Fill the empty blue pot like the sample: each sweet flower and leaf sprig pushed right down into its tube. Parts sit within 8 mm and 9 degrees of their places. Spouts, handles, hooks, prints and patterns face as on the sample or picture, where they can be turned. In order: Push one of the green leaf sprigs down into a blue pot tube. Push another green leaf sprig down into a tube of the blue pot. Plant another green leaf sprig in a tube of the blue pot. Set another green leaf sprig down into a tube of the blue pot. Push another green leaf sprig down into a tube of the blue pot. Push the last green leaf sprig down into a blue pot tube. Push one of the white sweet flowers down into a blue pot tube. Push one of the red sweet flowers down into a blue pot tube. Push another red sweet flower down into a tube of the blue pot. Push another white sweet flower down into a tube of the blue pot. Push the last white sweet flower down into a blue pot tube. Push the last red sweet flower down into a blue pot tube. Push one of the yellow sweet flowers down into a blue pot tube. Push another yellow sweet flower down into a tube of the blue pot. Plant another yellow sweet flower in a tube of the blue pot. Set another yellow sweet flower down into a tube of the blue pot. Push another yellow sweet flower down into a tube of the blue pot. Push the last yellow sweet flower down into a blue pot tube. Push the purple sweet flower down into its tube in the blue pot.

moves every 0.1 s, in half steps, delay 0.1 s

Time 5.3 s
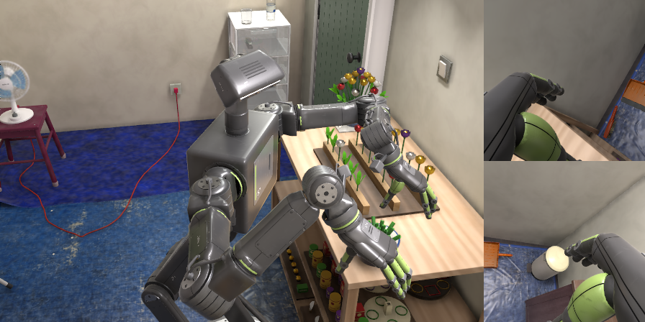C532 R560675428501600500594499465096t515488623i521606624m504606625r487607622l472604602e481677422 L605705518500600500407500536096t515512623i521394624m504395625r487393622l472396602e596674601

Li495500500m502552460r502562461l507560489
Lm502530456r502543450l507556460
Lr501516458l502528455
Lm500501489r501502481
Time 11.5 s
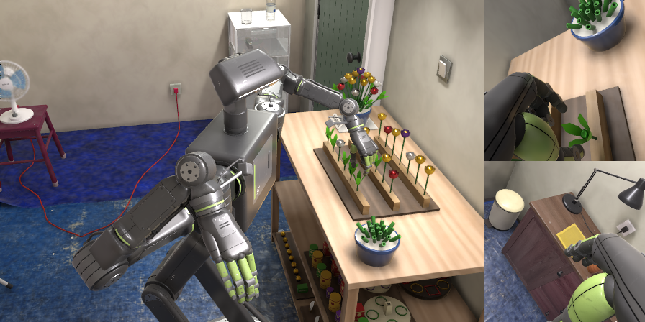C532 R495677431500600500557500418096t515488623i521606624m504606625r487607622l472604602e425680442 L602749631500600499451501587029t515484624i515423625m506457575r490460566l479461559e526680682

L500536500
L500536500
L502532499
L502518499
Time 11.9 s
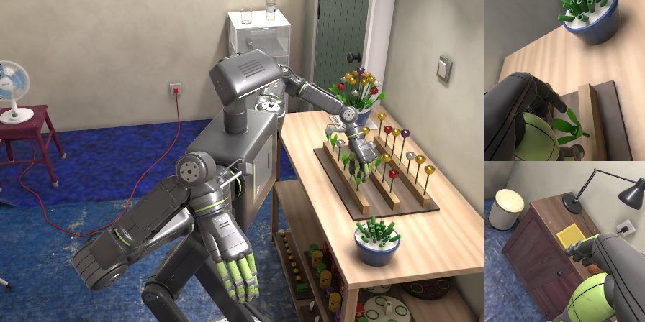C532 R495677431500600500557500418096t515488623i521606624m504606625r487607622l472604602e425680442 L602756631500600499451501587029t515484624i515423625m506457575r490460566l479461559e528681682

hold
hold
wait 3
L499500498
hold
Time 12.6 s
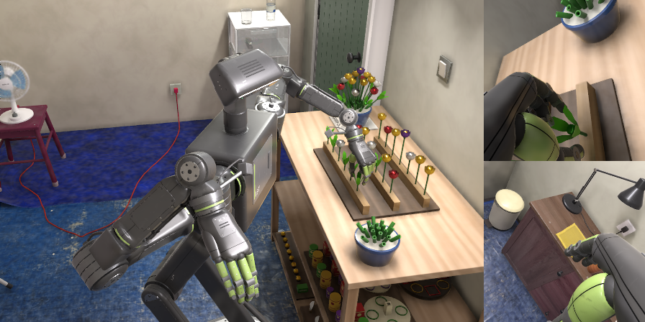C532 R495677431500600500557500418096t515488623i521606624m504606625r487607622l472604602e425680442 L602757631500600499451501587029t515484624i515423625m506457575r490460566l479461559e529681682

hold
hold
Lt500487500i500511500
hold
Lt500488500i500511500
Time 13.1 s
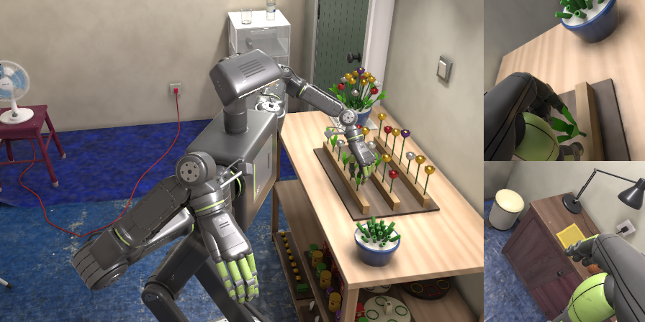C532 R495677431500600500557500418096t515488623i521606624m504606625r487607622l472604602e425680442 L601757631500600499451501587020t515478624i515429625m506457575r490460566l479461559e529681682

Lt500490500i500511500
Lt500499499i500503499m500500499r500500499
Lt501498498i501503498m500500497r500500497l500500498
L500498500t501494498i501505498
